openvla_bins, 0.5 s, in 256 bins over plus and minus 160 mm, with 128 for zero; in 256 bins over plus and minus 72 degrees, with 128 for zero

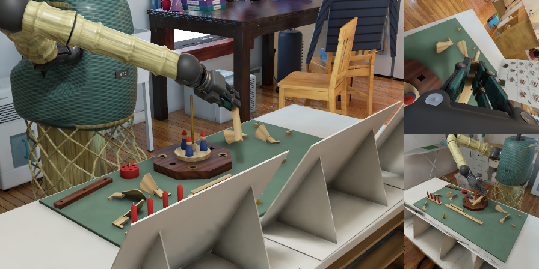R 91 -105 1765, 60 33 73, 80 -33 -50, 15. Base. Camera 702, -2 -94 -34

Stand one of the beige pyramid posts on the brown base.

53 130 68 175 139 131 0 128 128 128
